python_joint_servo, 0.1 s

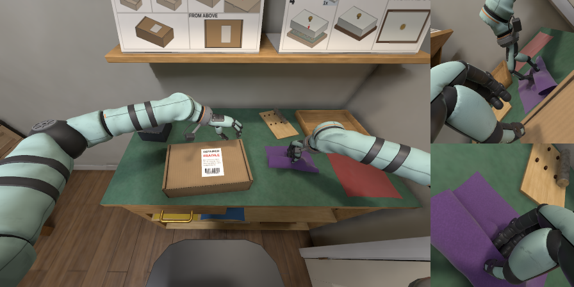R joints 47 77 -53 112 80 -75 74, 469 -318 31, -26 1 -97, 97 -3 -26, 12, tips 12 28 104, 18 52 105, 3 52 104. L joints 79 42 -69 92 126 -40 -33, 495 -61 144, 2 -39 -92, -3 92 -39, 29, tips 12 -19 104, 18 -60 105, 3 -60 105. Torso joints 221. Base. Head 0 43. Camera 153 -1 538, 62 0 -79, 0 -100 0
right.servo_j([0.828, 1.351, -0.924, 1.961, 1.397, -1.303, 1.299])
right.gripper.move(0.012)
right.move_thumb(0.012, 0.028, 0.104)
right.move_index(0.018, 0.052, 0.105)
right.move_middle(0.003, 0.052, 0.104)
left.servo_j([1.380, 0.728, -1.211, 1.602, 2.198, -0.693, -0.570])
left.gripper.move(0.029)
left.move_thumb(0.012, -0.019, 0.104)
left.move_index(0.018, -0.060, 0.105)
left.move_middle(0.003, -0.060, 0.105)
torso.move(0.221)
base.move(0.000, 0.000, 0.000)
head.move(-0.002, 0.751)

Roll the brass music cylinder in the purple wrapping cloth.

right.servo_j([0.819, 1.340, -0.929, 1.949, 1.383, -1.294, 1.292])
right.gripper.move(0.005)
right.move_thumb(0.013, 0.031, 0.103)
right.move_index(0.018, 0.050, 0.105)
right.move_middle(0.003, 0.051, 0.104)
left.servo_j([1.380, 0.723, -1.210, 1.594, 2.202, -0.698, -0.573])
left.move_thumb(0.013, -0.019, 0.104)
left.move_index(0.018, -0.059, 0.105)
head.move(-0.003, 0.751)
